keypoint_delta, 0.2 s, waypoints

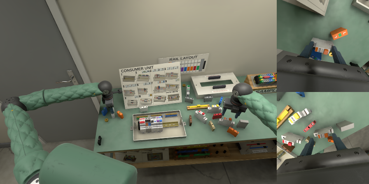R 465 882 581, 0 100 0, 94 0 -35, 61. L -275 928 719, 0 100 0, 16 0 -99, 61. Camera 992, -7 73 68, 100 10 0

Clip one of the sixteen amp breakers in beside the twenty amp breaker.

R500500500 L500504500494500538506500460
